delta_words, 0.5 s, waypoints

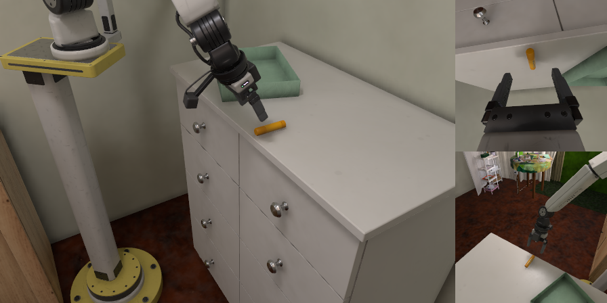R 42 367 681, 40 89 21, -47 0 88, 68. Camera 441, -1 57 82, 100 2 0

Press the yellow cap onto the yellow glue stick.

R left 16 up 55 near 8 tipnear 3 tipleft 5
